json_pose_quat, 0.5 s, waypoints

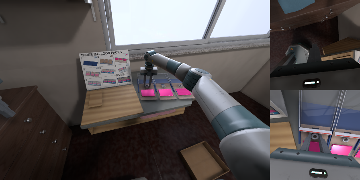R 787 -224 31, 1 0 -100, -15 -99 0, 33. L 469 468 212, 0 0 -100, 100 0 0, 0. Base. Head -9 40. Camera 139 -12 558, 75 -12 -65, -16 -99 0
{"right": {"position": [0.787, -0.224, 0.031], "rotation": [0.002, -0.997, 0.074, -0.003], "gripper": 0.033}, "left": {"position": [0.469, 0.468, 0.212], "rotation": [0.001, 0.708, 0.707, 0.000], "gripper": 0.000}, "base": [0.000, 0.000, 0.000], "head": [-0.161, 0.706]}

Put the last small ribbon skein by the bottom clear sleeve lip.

{"right": {"position": [0.789, -0.222, 0.022], "gripper": 0.025}, "left": {"position": [0.485, 0.444, 0.204], "rotation": [0.002, 0.632, 0.775, -0.001], "gripper": 0.049}}
